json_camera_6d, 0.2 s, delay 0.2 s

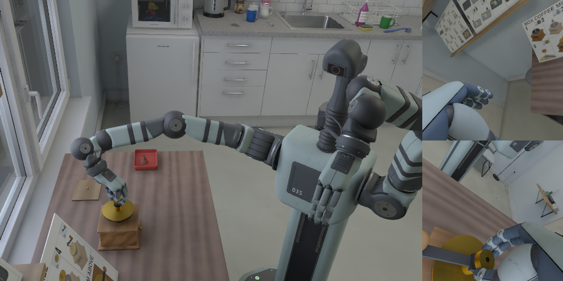R -303 189 1248, -5 84 54, 93 24 -27, 20, tips 12 22 104, 21 54 105, 5 54 104, -8 34 52. L 228 129 787, -6 84 54, 57 -42 71, 81, tips 13 10 103, 18 -89 104, 3 -89 105, -11 -90 102. Base. Camera 1023, 7 -84 -54
{"right": {"position": [-0.303, 0.189, 1.248], "rotation": [0.356, -0.494, 0.793, 0.933, 0.236, -0.272], "gripper": 0.020, "thumb": [0.012, 0.022, 0.104], "index": [0.021, 0.054, 0.105], "middle": [0.005, 0.054, 0.104], "ring": [-0.008, 0.034, 0.052]}, "left": {"position": [0.228, 0.129, 0.787], "rotation": [-0.820, -0.353, 0.451, 0.569, -0.416, 0.709], "gripper": 0.081, "thumb": [0.013, 0.010, 0.103], "index": [0.018, -0.089, 0.104], "middle": [0.003, -0.089, 0.105], "ring": [-0.011, -0.090, 0.102]}, "base": [0.000, 0.000, 0.000]}

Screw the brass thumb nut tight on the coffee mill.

{"right": {"position": [-0.302, 0.189, 1.249], "rotation": [0.921, -0.164, 0.354, 0.386, 0.516, -0.764], "gripper": 0.005, "thumb": [0.015, 0.039, 0.099], "index": [0.019, 0.045, 0.103], "middle": [0.005, 0.048, 0.102], "ring": [-0.008, 0.034, 0.050]}, "left": {"position": [0.228, 0.128, 0.787], "rotation": [-0.820, -0.354, 0.450, 0.569, -0.416, 0.709], "gripper": 0.081, "thumb": [0.013, 0.010, 0.103], "index": [0.018, -0.089, 0.104], "middle": [0.003, -0.089, 0.105], "ring": [-0.011, -0.090, 0.102]}, "base": [0.000, 0.000, 0.000]}
